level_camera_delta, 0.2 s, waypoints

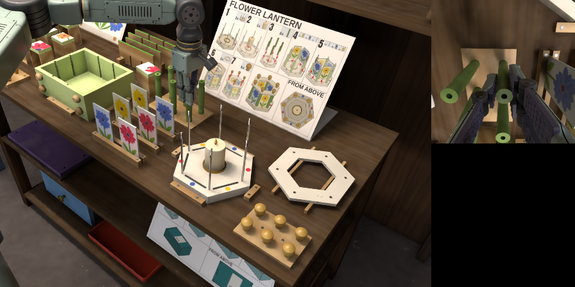R -48 606 928, 0 100 0, -61 0 -79, 15. Camera 701, 3 64 77, 100 -4 0

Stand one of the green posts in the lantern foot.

R500492500500500500485
